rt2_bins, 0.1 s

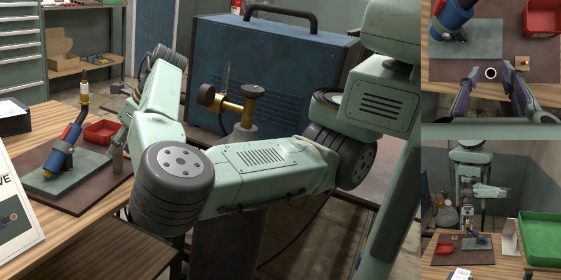R 693 80 83, 44 8 -90, 17 -99 0, 44. Camera 126 675 502, 43 -80 -42, -84 -52 12

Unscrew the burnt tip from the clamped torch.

0 126 128 146 134 134 114 200
